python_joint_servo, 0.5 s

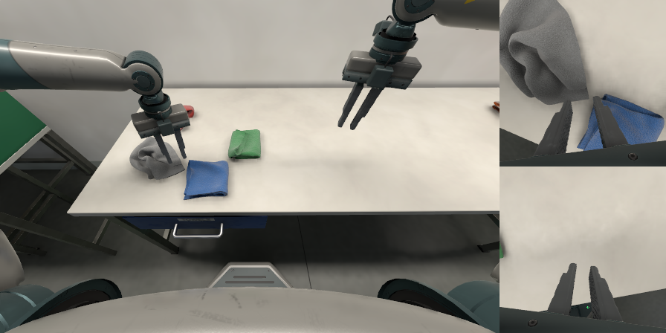R joints 124 51 -109 114 -68 89 -101, 519 -279 990, 0 0 -100, -34 -94 0, 22. L joints 112 47 -111 122 101 -83 104, 497 245 871, -4 7 -100, 53 -85 -8, 36. Torso joints 571. Base. Head 0 52. Camera 130 0 1289, 61 0 -79, 0 -100 0
right.servo_j([2.164, 0.895, -1.895, 1.994, -1.180, 1.561, -1.758])
right.gripper.move(0.022)
left.servo_j([1.951, 0.814, -1.936, 2.130, 1.761, -1.447, 1.807])
left.gripper.move(0.036)
torso.move(0.571)
base.move(0.000, 0.000, 0.000)
head.move(0.000, 0.907)

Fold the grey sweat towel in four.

left.servo_j([1.923, 0.827, -1.950, 2.139, 1.723, -1.429, 1.809])
